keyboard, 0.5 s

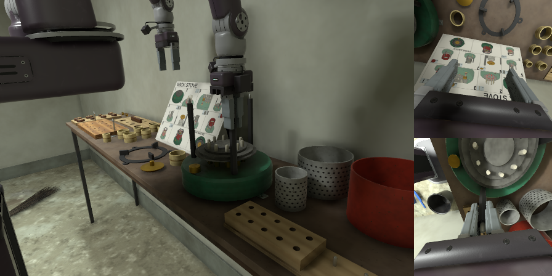R 55 148 624, -1 100 0, 80 0 60, 15. L -147 14 1043, 1 100 0, -60 0 80, 94. Base. Camera 352, -2 28 96, 100 6 0

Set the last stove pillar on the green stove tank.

R> d1 e46 x15
